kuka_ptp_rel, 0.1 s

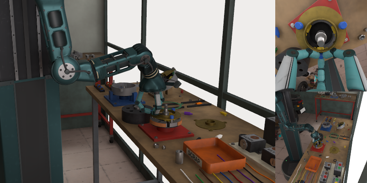R joints -69 1 103 19 -69 151, 181 356 66, 0 0 -100, 13 -99 0, 9, tips 0 -13 135, 12 7 135, -10 6 135. Torso joints 811. Base. Camera 1032 -524 480, -70 66 -26, 68 73 2

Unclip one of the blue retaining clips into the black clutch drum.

GRIP(0.0)
SET_middle({middle_x 0.9, middle_y -0.7, middle_z -0.3})
